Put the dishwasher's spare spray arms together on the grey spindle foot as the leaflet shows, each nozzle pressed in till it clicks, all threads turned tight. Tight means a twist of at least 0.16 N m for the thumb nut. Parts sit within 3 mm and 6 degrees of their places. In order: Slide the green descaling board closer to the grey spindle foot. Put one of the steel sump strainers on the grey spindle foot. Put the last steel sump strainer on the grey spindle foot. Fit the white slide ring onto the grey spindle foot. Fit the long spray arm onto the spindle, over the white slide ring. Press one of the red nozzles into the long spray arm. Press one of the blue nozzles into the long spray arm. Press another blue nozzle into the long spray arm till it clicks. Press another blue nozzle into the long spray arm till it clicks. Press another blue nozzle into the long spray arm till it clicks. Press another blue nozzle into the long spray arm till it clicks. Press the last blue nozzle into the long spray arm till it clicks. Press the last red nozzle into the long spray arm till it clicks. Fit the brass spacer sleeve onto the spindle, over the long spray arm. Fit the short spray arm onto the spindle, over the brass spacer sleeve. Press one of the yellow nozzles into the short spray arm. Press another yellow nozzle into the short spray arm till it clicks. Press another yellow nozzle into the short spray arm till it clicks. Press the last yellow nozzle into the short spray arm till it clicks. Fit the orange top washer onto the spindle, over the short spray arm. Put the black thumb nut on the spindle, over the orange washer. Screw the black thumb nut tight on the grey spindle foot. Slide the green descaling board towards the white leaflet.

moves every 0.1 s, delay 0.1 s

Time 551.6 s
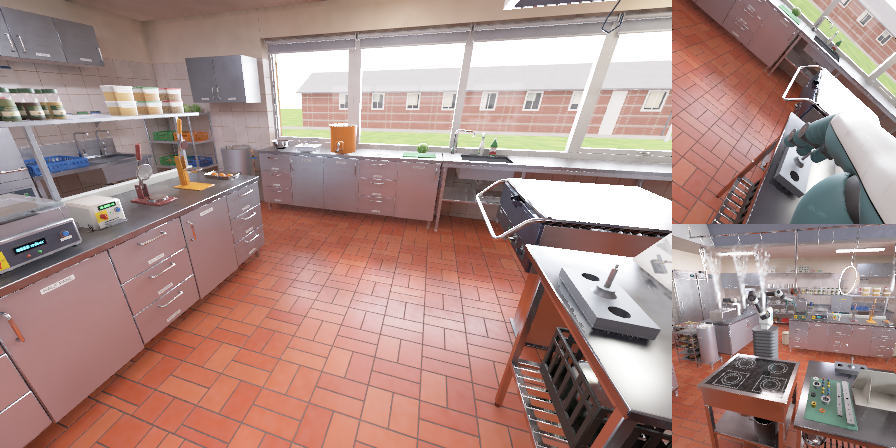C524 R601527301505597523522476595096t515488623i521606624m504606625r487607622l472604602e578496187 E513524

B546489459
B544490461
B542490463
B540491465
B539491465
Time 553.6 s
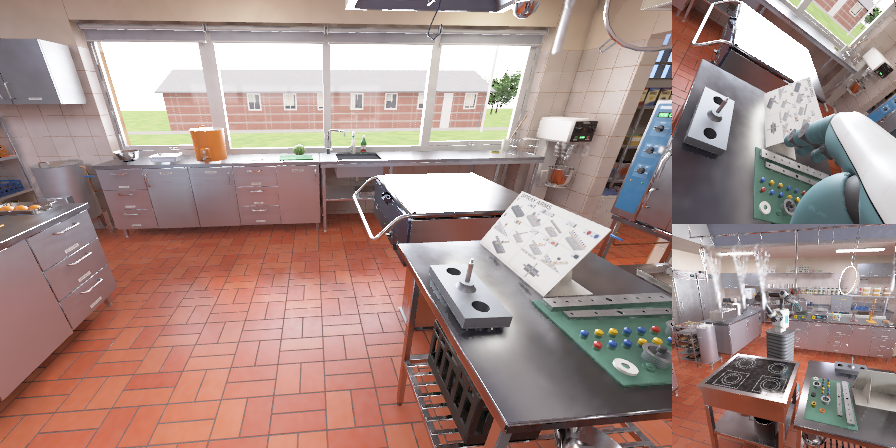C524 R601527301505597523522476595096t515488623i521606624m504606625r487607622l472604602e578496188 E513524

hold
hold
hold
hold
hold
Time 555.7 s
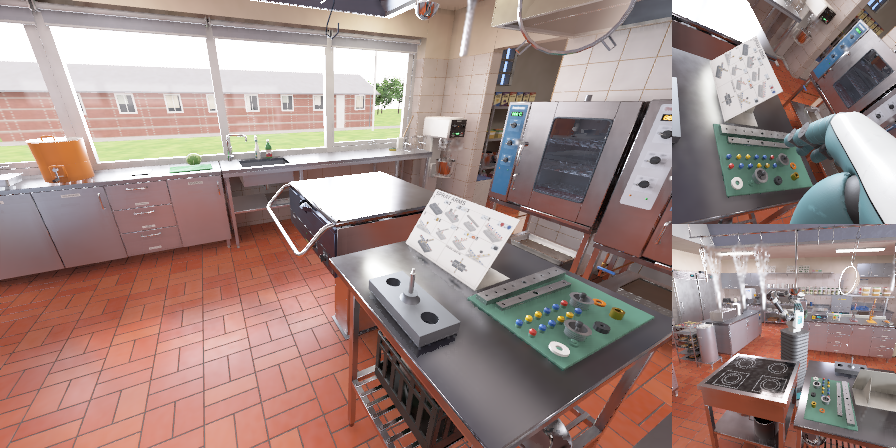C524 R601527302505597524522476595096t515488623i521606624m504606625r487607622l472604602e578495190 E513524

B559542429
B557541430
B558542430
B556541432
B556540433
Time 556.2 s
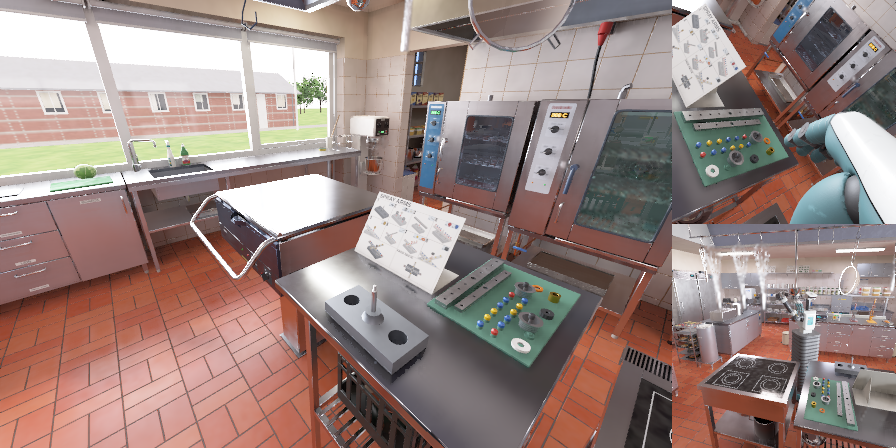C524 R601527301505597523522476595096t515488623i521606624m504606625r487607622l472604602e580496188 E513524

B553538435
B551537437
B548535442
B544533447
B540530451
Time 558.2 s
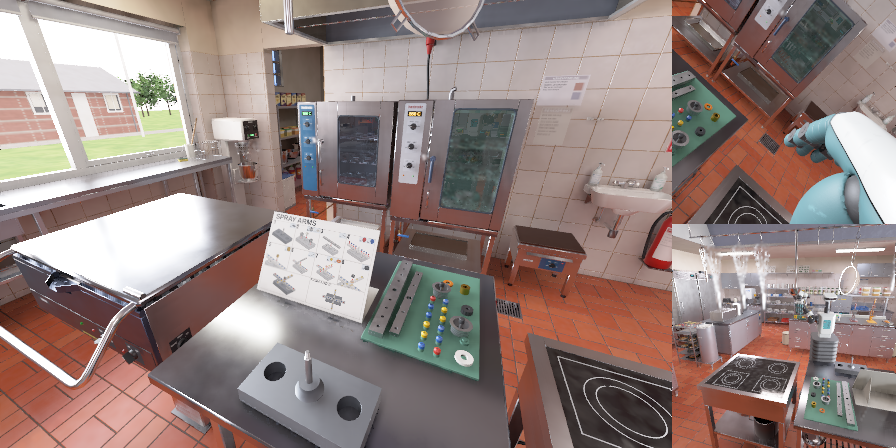C524 R600527301505597523522476595096t515488623i521606624m504606625r487607622l472604602e578495188 E513524

hold
hold
E493505
E470519
E438540
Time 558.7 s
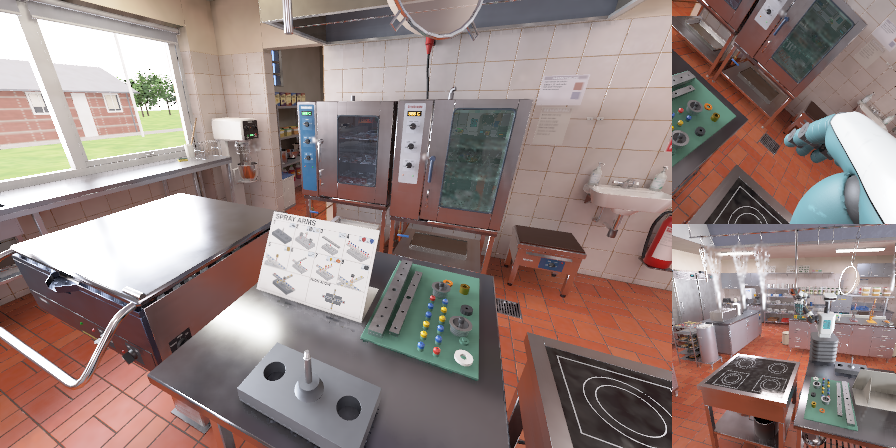C524 R599527303505597524521476595096t515488623i521606624m504606625r487607622l472604602e579495190 E512524

E410558
E399566
E409559
E439540
hold
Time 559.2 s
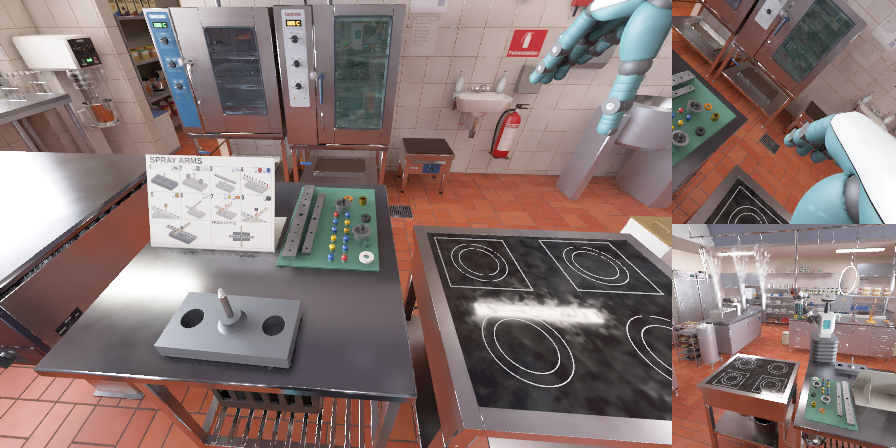C541 R556520341494597523478476595096t515488623i521606624m504606625r487607622l472604602e586488230 E487541

hold
hold
hold
hold
hold
R499507506499502498500
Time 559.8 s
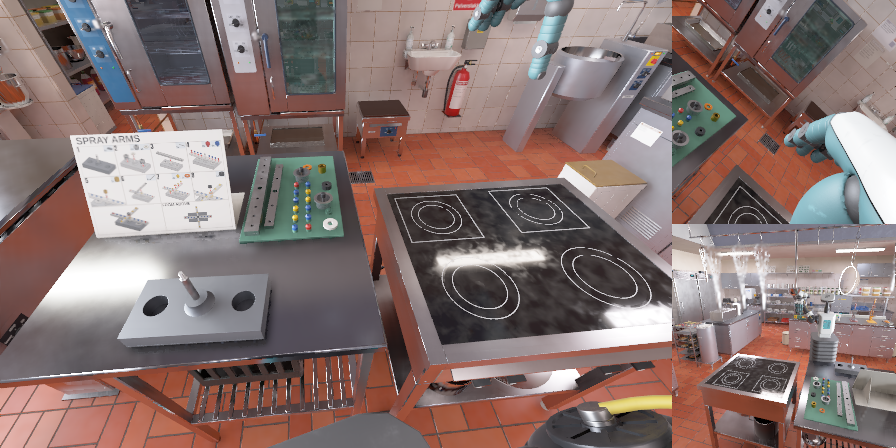C544 R548519345493597523471476593096t515488623i521606624m504606625r487607622l472604602e586487237 E483544

R501516513498503495500
R502526520497505492500
R502531523496506491500
R500535524497505491500
R497535523498504491500
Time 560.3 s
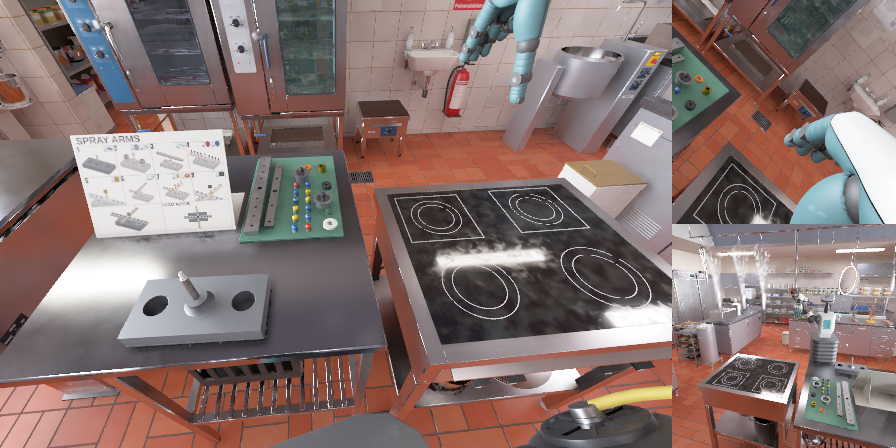C544 R550532354507598518477484596096t515488623i521606624m504606625r487607622l472604602e586487248 E483544

R495536520499503491500
R492537518500502492500
R489538516501501493500
R487538514502500494500
R484538510503498496500
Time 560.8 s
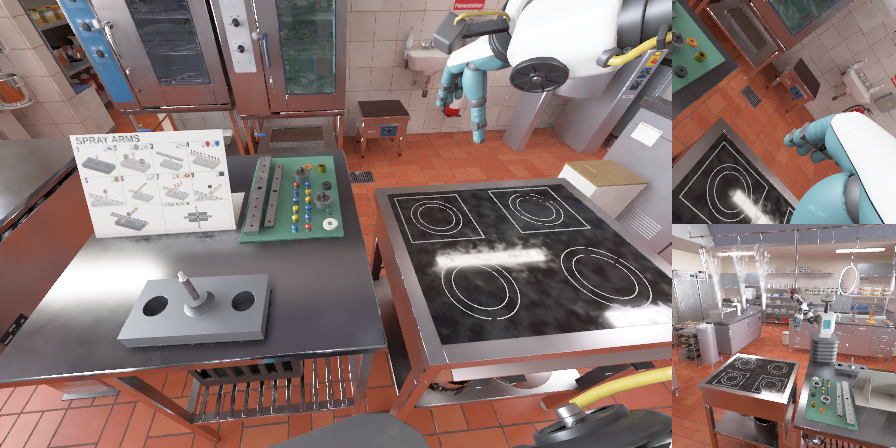C544 R547552363521596517478488597096t515488623i521606624m504606625r487607622l472604602e585489264 E483544

R482538507503497497500
R480537504502496498500
R478536501502496500500
R476535497502495501500
R475534493502494502500
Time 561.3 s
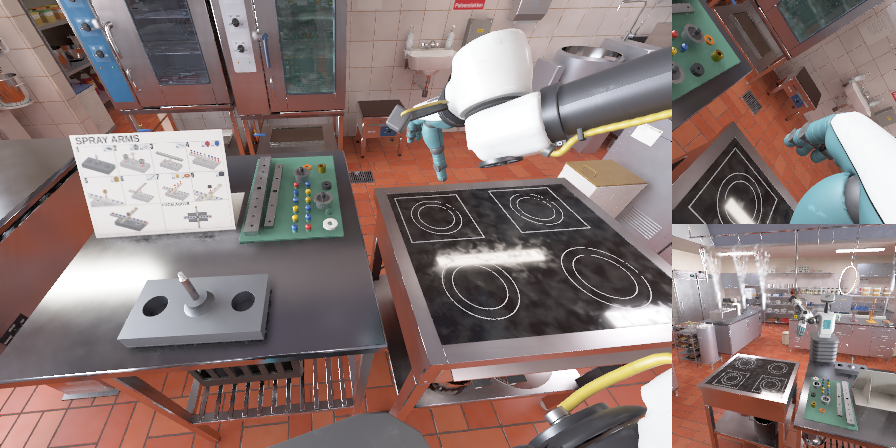C544 R537572365522595522471485595096t515488623i521606624m504606625r487607622l472604602e586495278 E483544

R475532490502494504500
R474531487501493505500
R474530485501493506500
R474528482500493506500
R475526480500494507500
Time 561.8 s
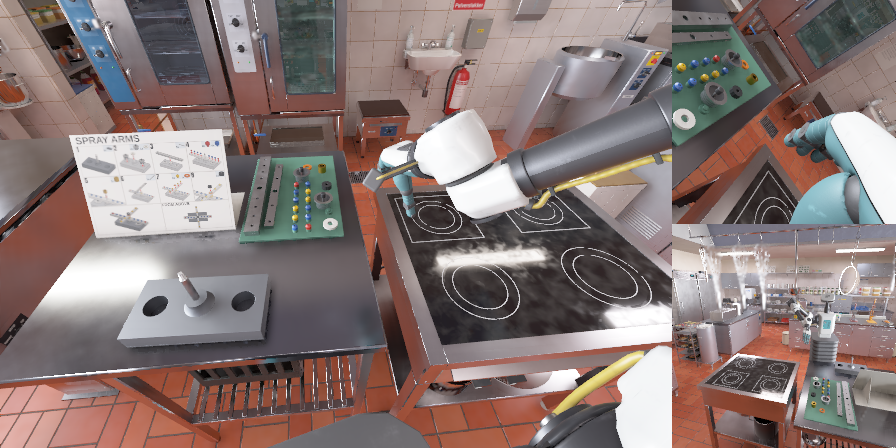C544 R525588359511596525462480591096t515488623i521606624m504606625r487607622l472604602e587503287 E483544

R477523479499494507500
R481517482499495506500
R486512486499496505500
R492506492
R496501497500499501500
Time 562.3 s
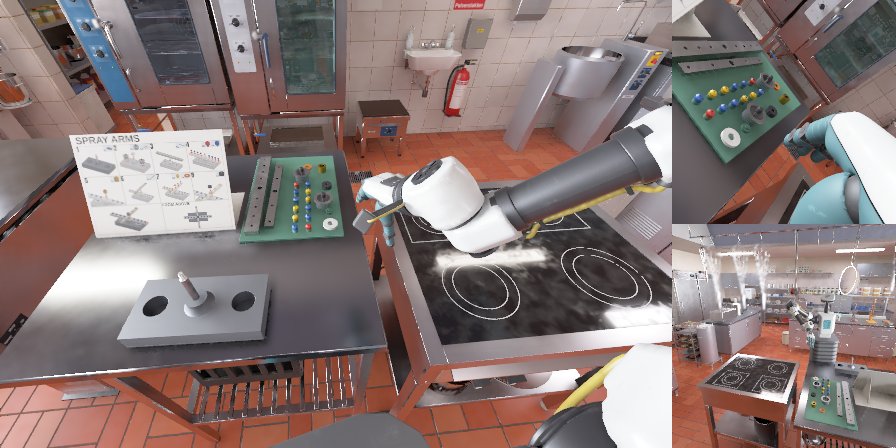C544 R516597351501597525458478588096t515488623i521606624m504606625r487607622l472604602e587508292 E483544

hold
hold
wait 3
R497498499
hold
hold
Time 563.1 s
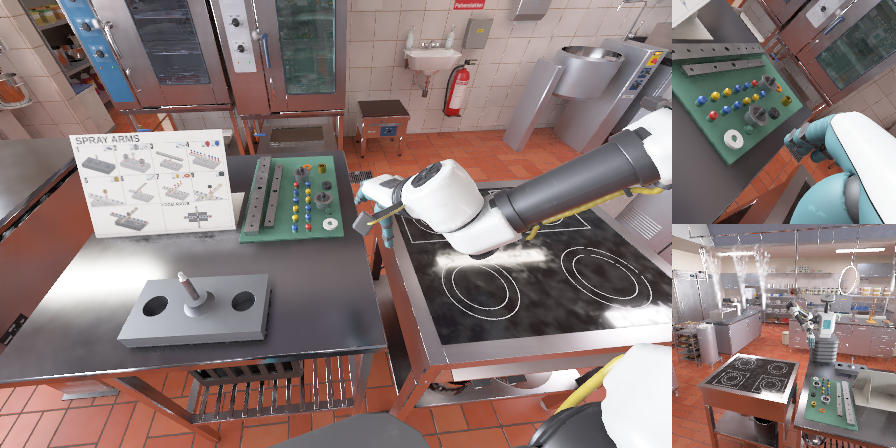C544 R516597351500597525457478588096t515488623i521606624m504606625r487607622l472604602e587508293 E483544

hold
hold
R499498500
R498496501501499501500
R496493502502498502500
R495489504502497504500
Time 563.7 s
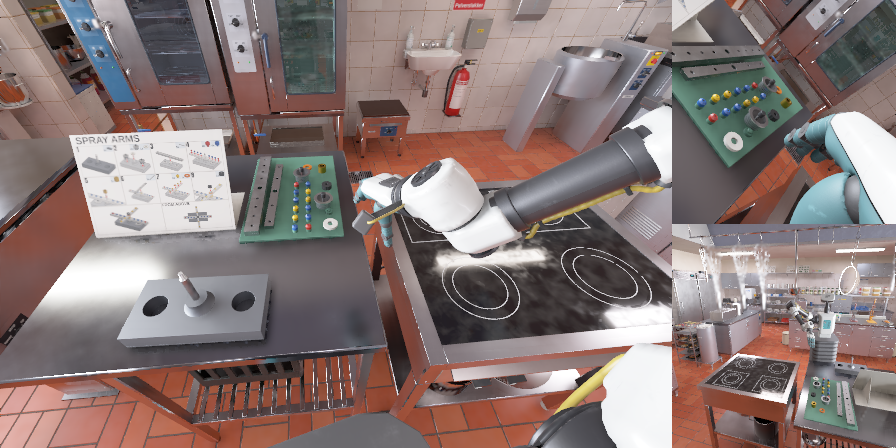C544 R515595352499597526456476587096t515488623i521606624m504606625r487607622l472604602e588509292 E483544

R494485506503496505500
R493481508505495506500
R493477509506494508500
R494473510507493509500
R495470510509492509500
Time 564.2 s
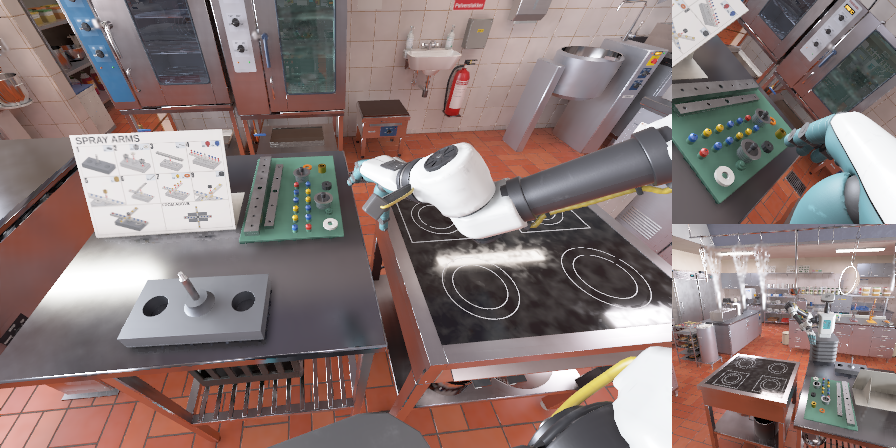C544 R512587356487594532453465581096t515488623i521606624m504606625r487607622l472604602e593511289 E483544

R496467510510490508500
R498466508511489508500
R501465507511489508500
R504466506512489507500
R508468505513489505500
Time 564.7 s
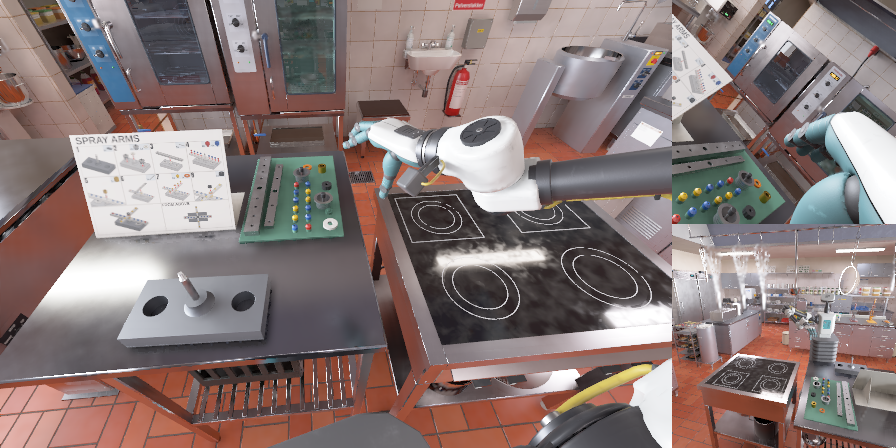C544 R511570361467583545446445563096t515488623i521606624m504606625r487607622l472604602e604522282 E483544

R511473504513489503500
R514478504513489502500
R516484504512490500500
R518490505511491498500
R519501506510493495500
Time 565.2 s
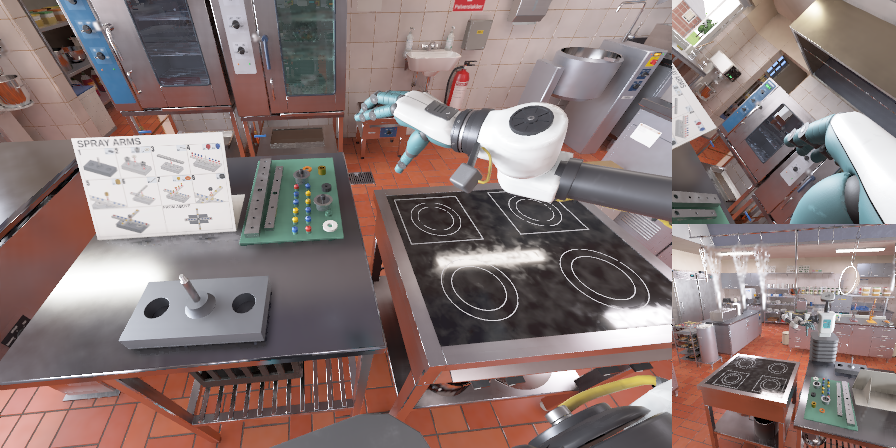C544 R519560364455570555437431536096t515488623i521606624m504606625r487607622l472604602e613548276 E483543

R519506509509494494500
R519513511507495493500e496554504
R517519513504496492500e491555507
R515526516502498491500
R512527518500499490500
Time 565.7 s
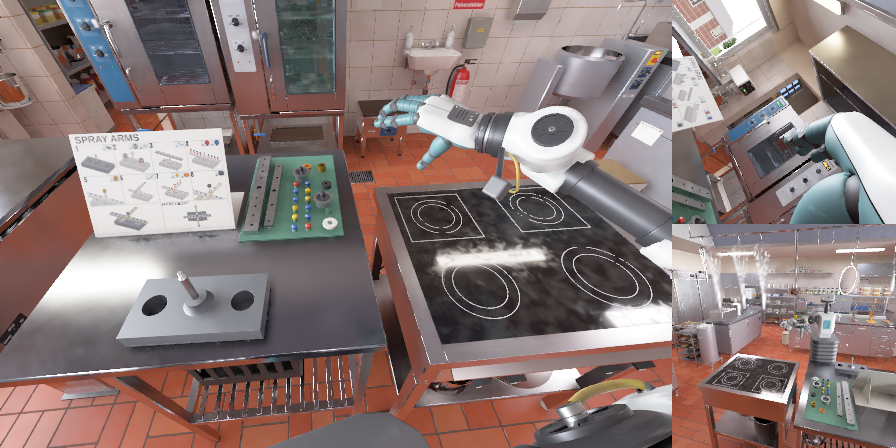C544 R530565370459569560426436523096t515488623i521606624m504606625r487607622l472604602e611572278 E483544

R508536519497499489500
R504539519495499489500
R500539518493499490500
R495540516491499490500
R491540514489499490500
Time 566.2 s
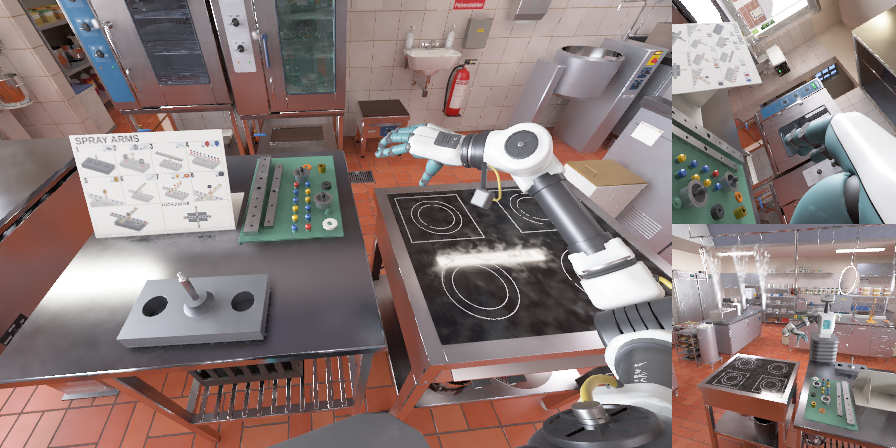C544 R532587379471581551416453526096t515488623i521606624m504606625r487607622l472604602e596593288 E483544

R486538511488498490500
R482535508488497491500
R479532506487497491500
R478528503487497492500
R476523500487497492500
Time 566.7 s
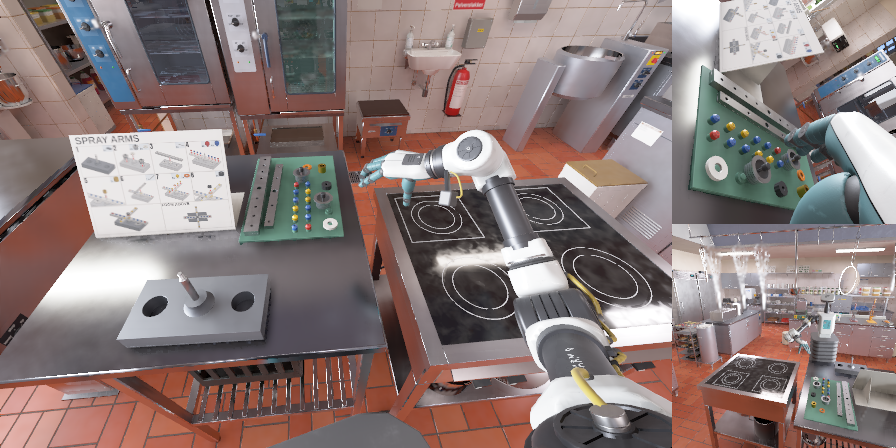C544 R524606383483594530408473530096t515488623i521606624m504606625r487607622l472604602e576603299 E483544

R475519497488496492500
R475516495489496493500
R477513494489496494500
R479510494490496494500
R481506494492496494500
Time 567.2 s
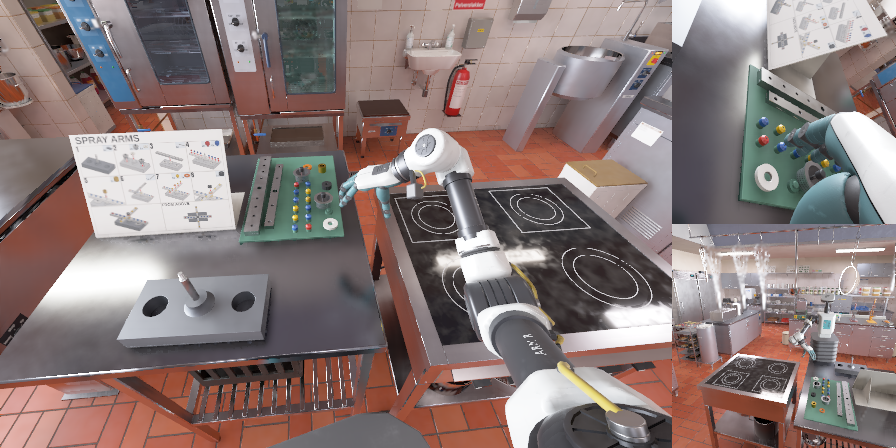C544 R514615381492599511405489528096t515488623i521606624m504606625r487607622l472604602e563604305 E483544

R483504493493497495500
R486502493494497496500
R489501495496498497500
R493500496497498498500
R496499497
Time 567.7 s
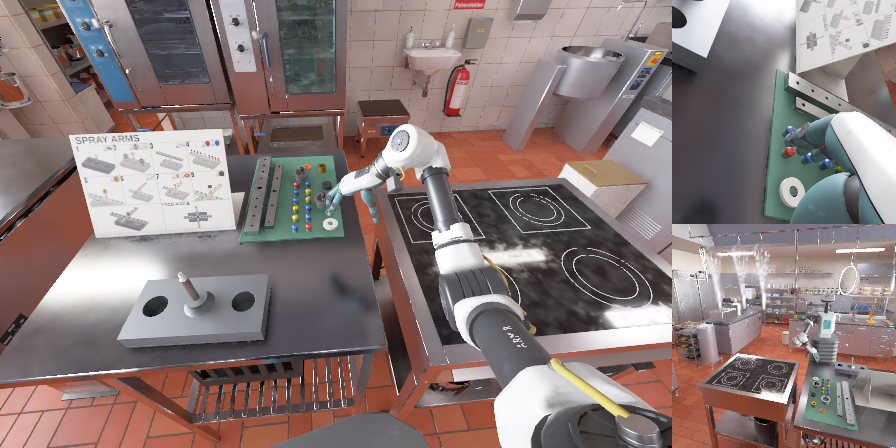C544 R507617378499600500403499523096t515488623i521606624m504606625r487607622l472604602e553603309 E483544

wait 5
R499498498
hold
hold
hold
hold
Ri501500500r500495501
Rm501500500r500472499l501485506
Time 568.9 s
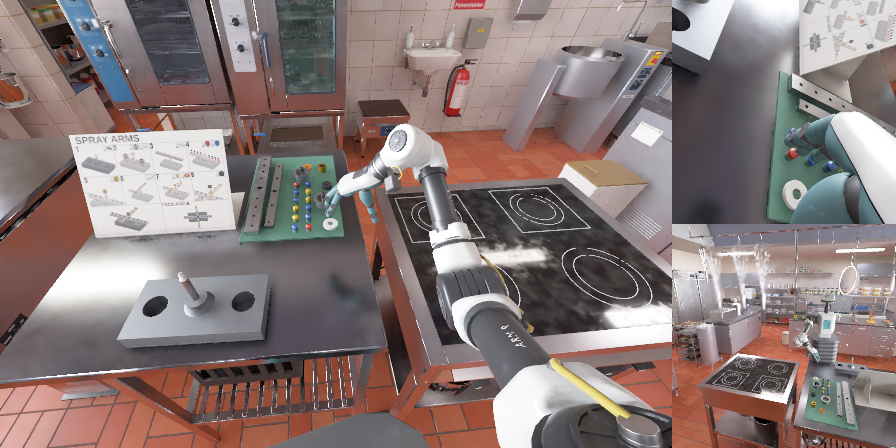C544 R506617377500600500403500523096t515488623i521606624m504606625r487606622l472604602e552603310 E483544

Ri502500500m502500500r501440477l505454502
Rr502441452l507437478
Rr505466447l506452454
Rr502492467l504481457
Rl500499478
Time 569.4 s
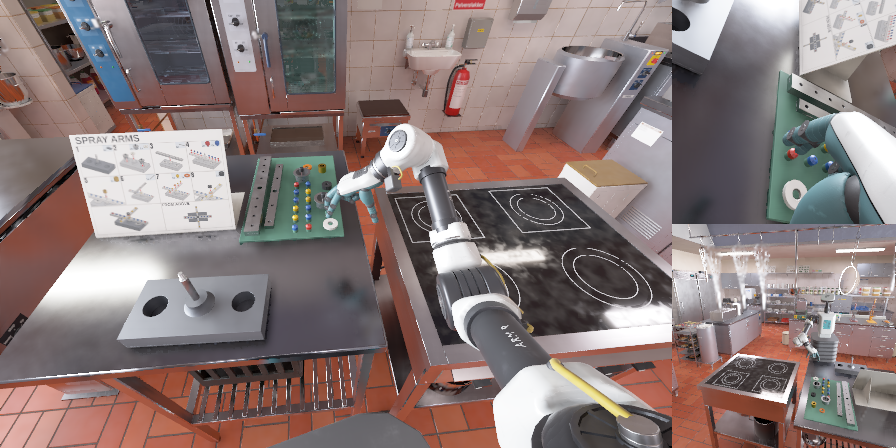C544 R506617377500600500403500523096t515488623i523606624m506606625r490540572l478537573e552603310 E483544

Rl501500496
R498497499500501500500t500509501i501487501m500490500r500500499l501500497
R495496502500502500500t500512501i501485501m500488500r500500499
R491496505500504500500t500513501i500487500m500488500l500501498
R486499508500506500500t500512500i500489500m500488500
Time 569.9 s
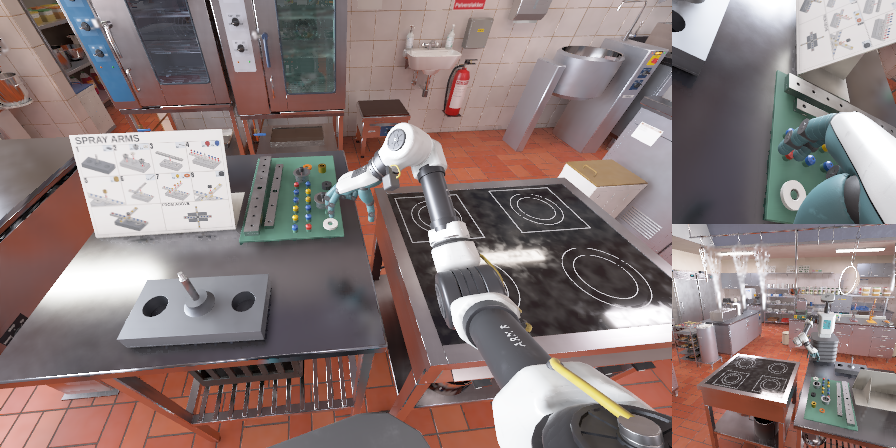C544 R505617378499600500403500524082t515497624i524592625m506596625r490540566l479539560e552603310 E483544

R483503510500508500500t500513500i500488500m500488500
R481505512501509499500t500512500i500488500m500488500
R480506513501509499500t500512500i500488500m500488500
R480508513501510500500t500511500i500488500m500488500
R480509513500510500500t500510500i500493500m500488500
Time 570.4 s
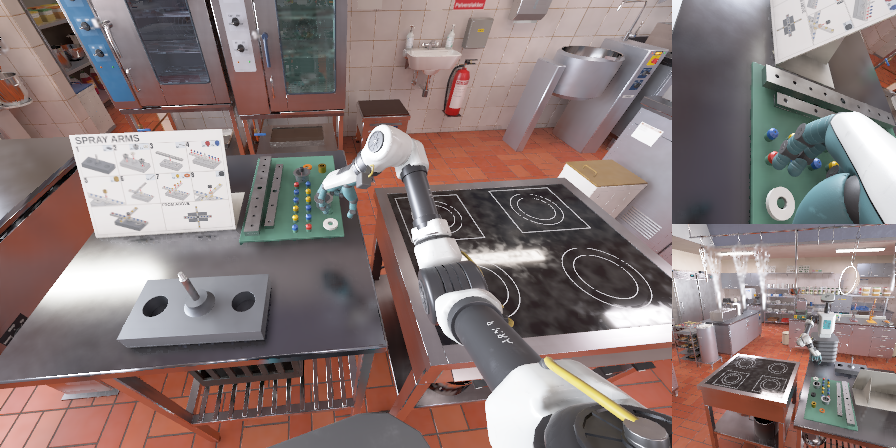C544 R497620385500600499408500538046t515515624i524575625m506578625r490540566l479539560e545602311 E483544

R479509513500510500500t500509500i500495500m500495500
R479509513501509500500t500503500i500497500m501495500
R479511513501509500500t500503500m501497500
R480512512501509500500t500502499m500498499
R481512512501509500500t501511497i499494498m500495498r500500498l500500498
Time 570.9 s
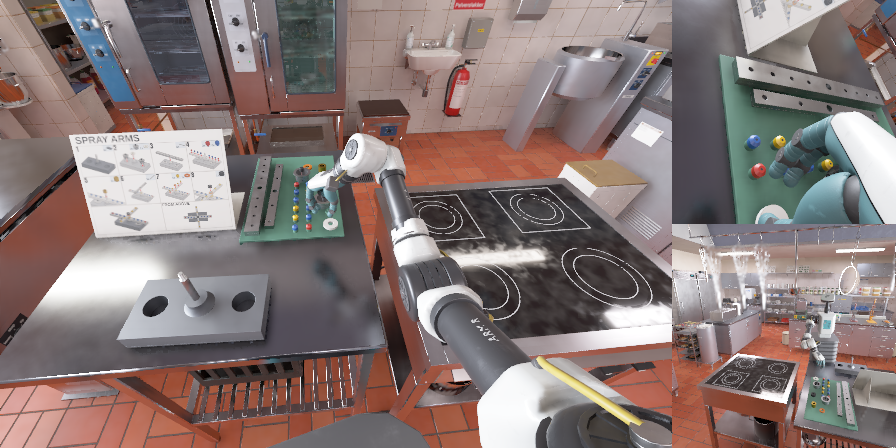C544 R487626392500600499415501553028t515524624i524567625m507568625r490540566l479539560e536601313 E483544

R481513512501509500500t500502500i500499500m500499500r500500499l500500499
R482515511501509500500t500507499i499496499m500496499r500500498l500500499
R484516510501508500500t499496502i500503501m500501501r500500501l500500501
R488515508501506500500m500501501
R491513505501504500500
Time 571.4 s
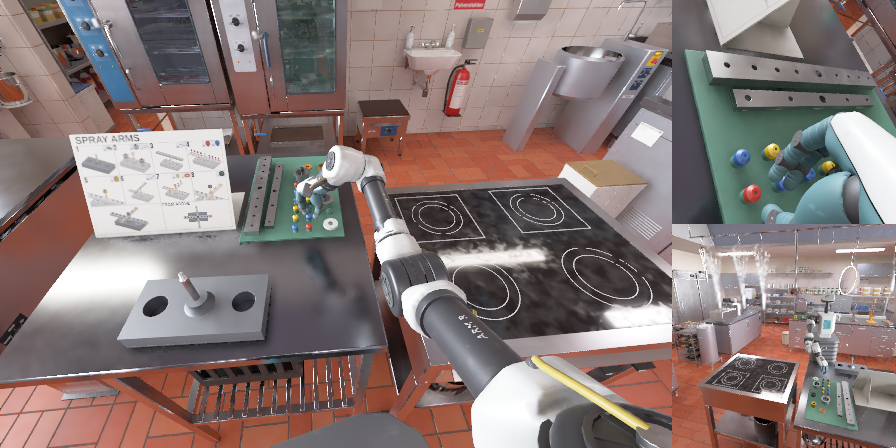C544 R478634399500600500424500565020t515530624i523565625m506565625r490540565l478539559e529599313 E483544

R495511501t500498500
R497507500500501500500
R499503499
hold
hold
